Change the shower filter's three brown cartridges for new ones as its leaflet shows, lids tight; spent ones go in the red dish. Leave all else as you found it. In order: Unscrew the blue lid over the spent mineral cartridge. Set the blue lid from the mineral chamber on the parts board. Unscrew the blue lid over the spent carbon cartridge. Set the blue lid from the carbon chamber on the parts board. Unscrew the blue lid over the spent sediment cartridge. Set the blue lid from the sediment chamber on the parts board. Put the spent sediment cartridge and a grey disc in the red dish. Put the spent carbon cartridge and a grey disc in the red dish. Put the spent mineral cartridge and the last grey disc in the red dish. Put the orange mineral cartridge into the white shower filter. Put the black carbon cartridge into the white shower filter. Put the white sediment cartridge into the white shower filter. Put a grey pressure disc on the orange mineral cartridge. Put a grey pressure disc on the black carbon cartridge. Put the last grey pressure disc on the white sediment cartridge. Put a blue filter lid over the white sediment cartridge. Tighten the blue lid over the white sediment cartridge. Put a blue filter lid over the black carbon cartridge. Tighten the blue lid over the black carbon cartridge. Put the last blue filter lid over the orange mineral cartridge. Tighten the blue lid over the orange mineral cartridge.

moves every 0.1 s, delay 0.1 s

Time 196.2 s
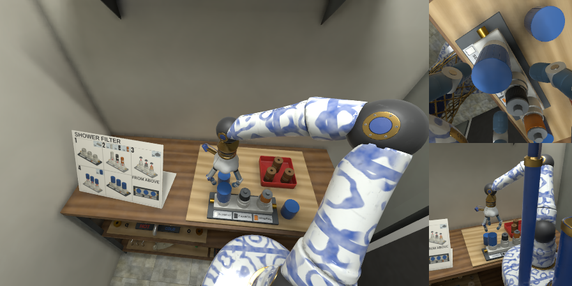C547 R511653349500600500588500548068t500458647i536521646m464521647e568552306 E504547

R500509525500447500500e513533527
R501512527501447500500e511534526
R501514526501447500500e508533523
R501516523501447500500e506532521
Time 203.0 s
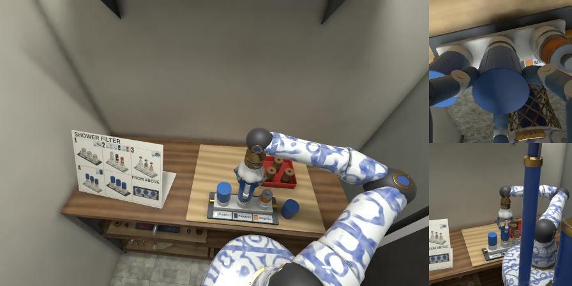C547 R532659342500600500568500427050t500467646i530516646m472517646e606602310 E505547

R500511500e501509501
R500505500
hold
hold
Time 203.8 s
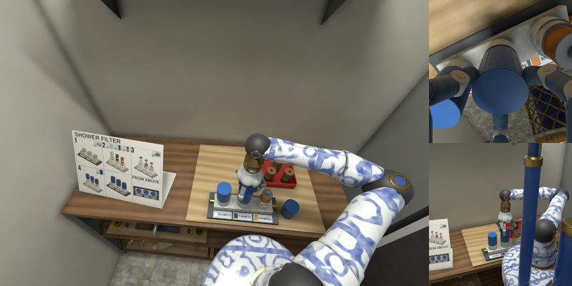C547 R532664343500600500534500406050t500467646i529516646m471516646e606602310 E505547

R500502500499557500500i488493496
R500502500499557500500e499490498
R501502500500558500500t500510497
R501502500500558500500m512492496e499489497
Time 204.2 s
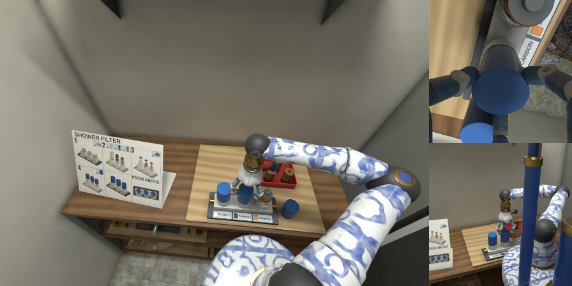C546 R532664343500600500461500408051t500467646i529517646m471517646e606599310 E505547

R501502500499557500500i489493497
R501502500499558500500e498488498
R501502500499558500500
R501502500499557500500e497486497
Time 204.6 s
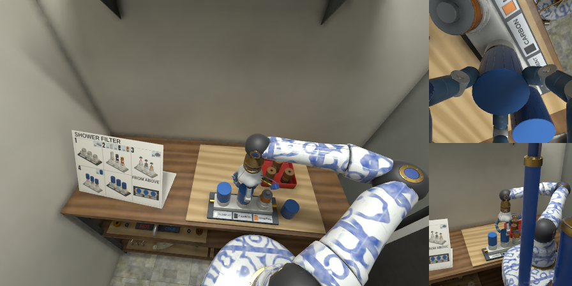C547 R532664343500600500404501470051t500467646i529517646m471517646e605593309 E505547

R501502499499557500500
R501502499500557500500e496485496
R500502499500557500500
R500502500499558500500e495485497
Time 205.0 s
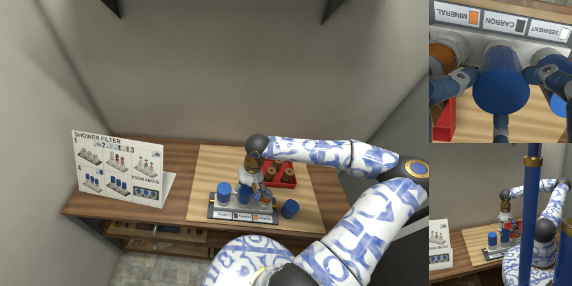C547 R532664343500600501415500553051t500467646i529517646m471517646e603586307 E504547

R501502500499558500500
R501502500499557500500e493483496
R500502499499557500500
R500502500500557500500e491482497
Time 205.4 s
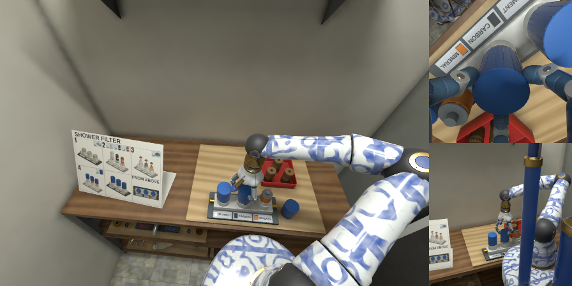C546 R532664343500600500485500599051t500467646i530516646m472517646e600578305 E504547

R500502500500557500500
R500502500499556500500i487494496m511491496e489482496
R500502500499549500500
R500502500500539500500t500507498i490496497m508493497e491487497
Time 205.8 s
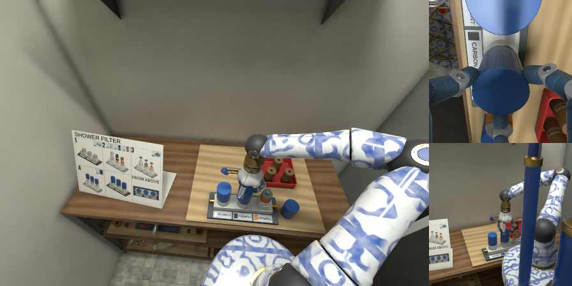C546 R532664343500600500563500578051t500467646i530516646m472517646e595570304 E505547

R500502500500526500500t500503499i497498499m503498499
R500502500499515500500t500499500i501500500m500501500
R500501500500508500500t500499500i502500500m499501500
R500499500500500500500t500498500i502501500m499501500
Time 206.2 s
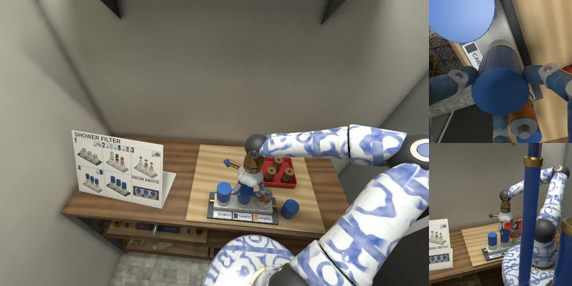C547 R532664343500600500585500552053t500465646i531517646m471517646e592565303 E505547

R500494500500485500500t500498500i502502500m498501500
R500491500500470500500t500494500i504503500m495503500e510510499
R500492500500457500500m495503500e514517502
R500495500500448500500i503502501e514520504
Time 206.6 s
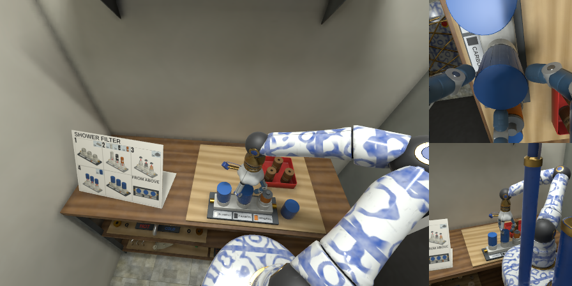C547 R532661343500600500558500582063t500460646i535519646m466520646e596569302 E505547

R500497500500443500500i502502501m497501501e513521505
R500499500500442500500
R500500500501443500500e510521506
R500501500501443500500
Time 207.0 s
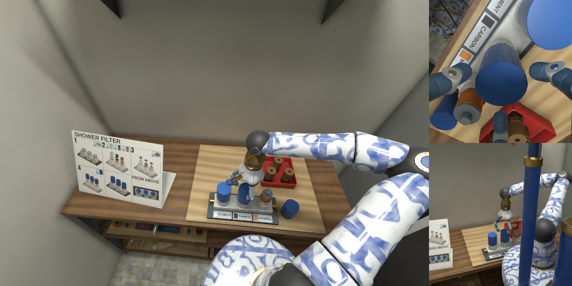C547 R532661343500600500485500599068t500458646i536521647m464521647e599576304 E505547

R500501500500442500500e507521506
R500500500500442500500
R500500500500443500500e505519505
R500500500501443500500
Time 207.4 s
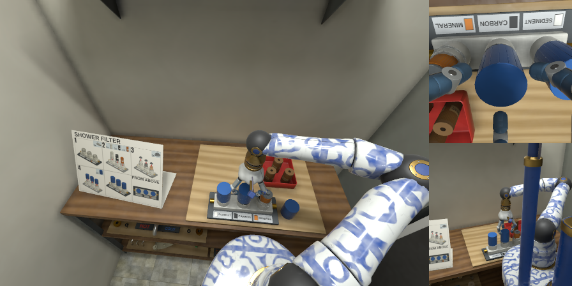C547 R532661342500600500415500552068t500458646i536521647m463521647e603584306 E505547

R500500500501442500500e504518505
R500500500501442500500e502519506
R500500500501443500500
R500500500501443500500e500516505
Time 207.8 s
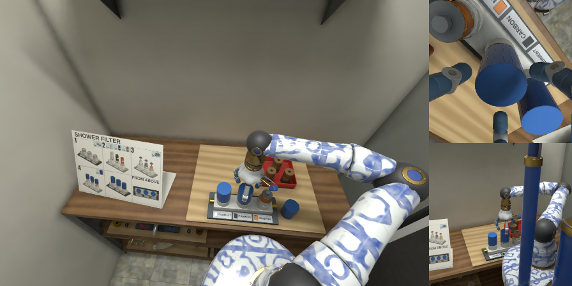C547 R532661343499600500405499468068t500458646i536521647m463521647e605593308 E505547

R500500499501442499500
R499501499500442499500e500516506
R499500500500443500500
R500500501501443500500e501515503
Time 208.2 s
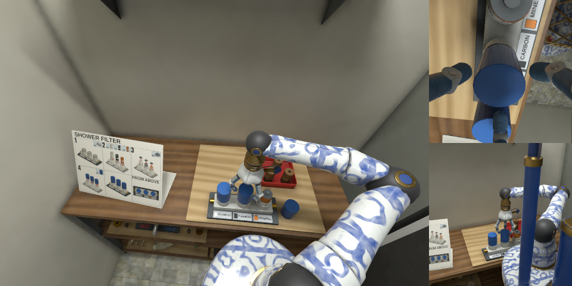C547 R532661342500600500464500407068t500458646i536521647m463521647e606600310 E505547

R501503500501442500500
R500507499500444500500t500502501i497499500m503498500e502515502
R500508500500452500500t500504501i495497500m505497500e500515503
R500507500501462500500t500504500e501512501
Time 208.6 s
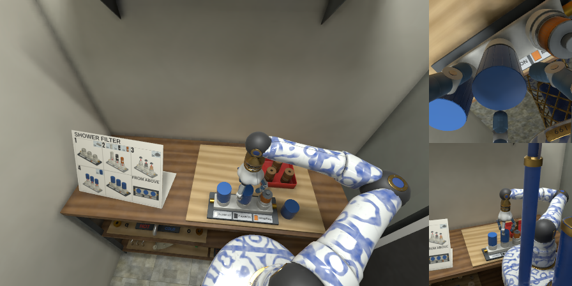C547 R532663343500600500546500411066t500459647i535521647m465520647e606606311 E505547

R500504500501479500500t500506500i495497500m505497500
R500501499500493500500t500506500i495497500m505497500
R500500500t500505500i495497500m505497500
R500500500t500502499i499499499m502499499
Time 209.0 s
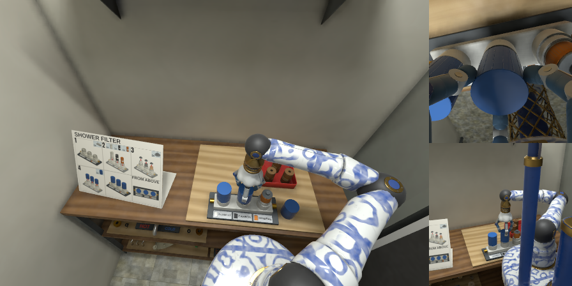C547 R532664343500600500569500427055t500464647i530518647m469517647e606609311 E505547

R500500500500503500500t500505498i494496498m507496498
R500500500500515500500t500509497i490494496m512494496
R500500499500530500500t500512497i487492496m514492495e500496499
R500500499500544500500t500511497i487493496m513491495
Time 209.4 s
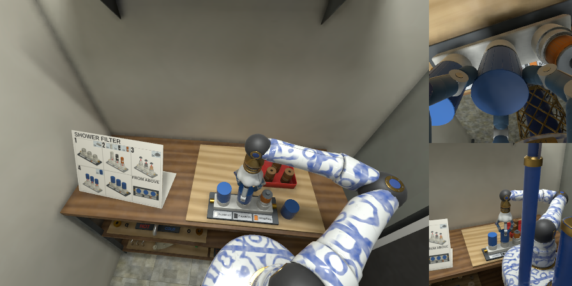C547 R532664343500600500556500417052t500465646i530516646m471518647e606608311 E505547

R500500500499552500500e500493499
R500500500499556500500i486495496m511491496
R500500500499557500500e500489498
R500500500500557500500e500491498
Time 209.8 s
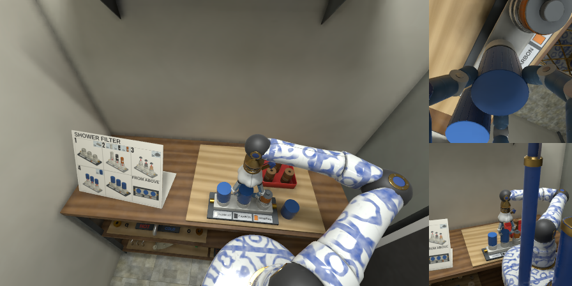C547 R532665342500600500481500402052t500465646i529516646m471517646e606605310 E505547

R500500500499557500500
R500500500499557500500e499488498
R500500500499557500500
R500500500499556500500e498488498
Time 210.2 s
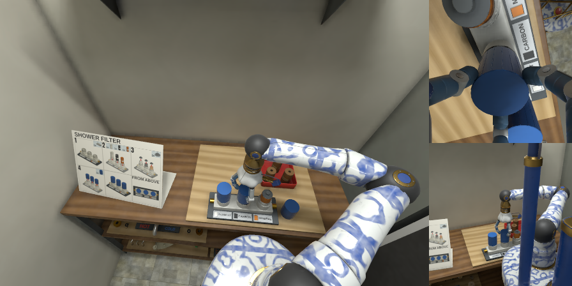C547 R532665342500600500413500451052t500466646i529517646m470517647e606600310 E504547

R500500500499556500500e497490499
R500500500500557500500
R500500500500557500500e496486498
R500500500499556500500
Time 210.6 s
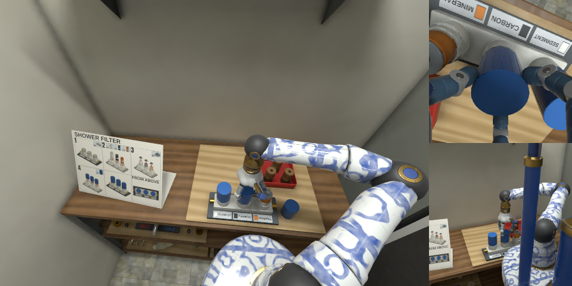C547 R532665343501600501406500534052t500466646i529517646m470517647e605593309 E505547

R500500501499557500500e497487498
R500500500500557500500
R500500500500556500500e497485496
R500500500500557501500
